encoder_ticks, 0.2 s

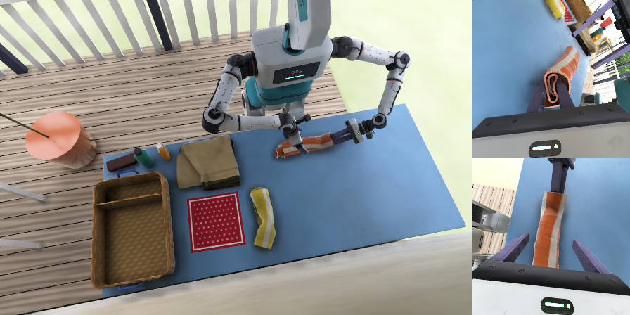R joints 100 34 -104 121 -87 50 -3, 364 12 104, 2 47 -88, 100 -5 0, 115. L joints 46 72 -72 106 134 -51 150, 374 164 33, -1 -85 -53, -51 -45 73, 26. Torso joints 329. Base. Camera 850 -400 1296, -37 6 -93, 22 98 -3
3182,2438,859,3423,1063,2621,2018,115,2567,2862,1231,3249,3574,1467,3753,26,329,0,0,2048

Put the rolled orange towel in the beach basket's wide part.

3170,2426,867,3417,1054,2602,2028,115,2567,2862,1231,3249,3574,1467,3753,25,329,0,0,2048
